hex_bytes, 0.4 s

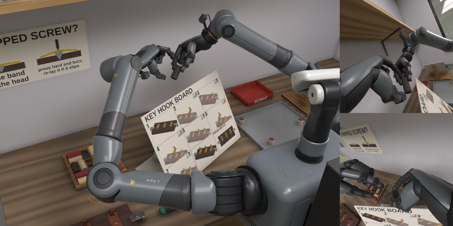R 41 685 1194, -41 66 -62, -59 33 74, 9, tips 16 28 123, 25 62 125, 6 45 63, -13 42 57. L -6 657 1154, 56 72 41, -28 63 -72, 38, tips 17 -9 124, 27 -83 125, 6 -44 74, -13 -40 66. Base. Camera 1793, 1 60 80, 100 -1 0

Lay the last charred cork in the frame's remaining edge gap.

7FF809803800800800FFF8008008008008008008008008008008008008007E592480080080099A800800800800800800800800800800800800800800800
